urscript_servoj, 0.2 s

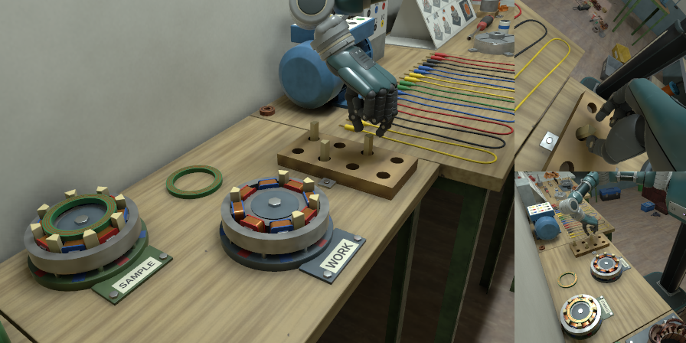R joints 93 46 -104 84 115 -108 -141, 469 -240 75, 0 -1 -100, -100 0 0, 12, tips 15 28 124, 15 66 125, 6 43 74, -10 40 66, -21 39 59. Torso joints 606. Base. Camera 180 420 418, 54 -66 -51, -79 -60 -6
servoj([1.6191, 0.8031, -1.8098, 1.4717, 2.0133, -1.8894, -2.4547])
rq_move(224)
set_thumb([0.015, 0.028, 0.124])
set_index([0.015, 0.066, 0.125])
set_middle([0.006, 0.043, 0.074])
set_ring([-0.010, 0.040, 0.066])
set_little([-0.021, 0.039, 0.059])
set_torso([0.606])
set_base([0.000, 0.000, 0.0000])

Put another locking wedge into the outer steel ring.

servoj([1.6035, 0.7972, -1.8122, 1.4642, 2.0003, -1.8802, -2.4706])
rq_move(241)
set_thumb([0.015, 0.033, 0.124])
set_index([0.015, 0.062, 0.125])
set_middle([0.006, 0.044, 0.074])
set_little([-0.022, 0.040, 0.059])
set_base([0.000, 0.000, -0.0001])
